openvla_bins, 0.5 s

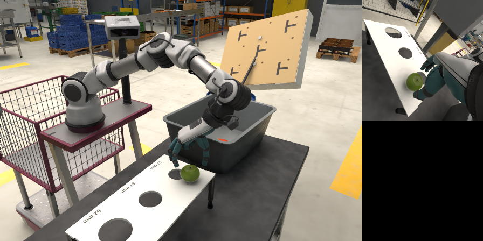R 28 122 803, 0 90 44, -100 -1 1, 69, tips 15 6 124, 24 88 125, 6 92 125, -10 40 66. Camera 660, 1 -90 -44

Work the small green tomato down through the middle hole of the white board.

128 147 133 128 128 128 185 127 123 128 128 131 128 128 128 128 128 128 129
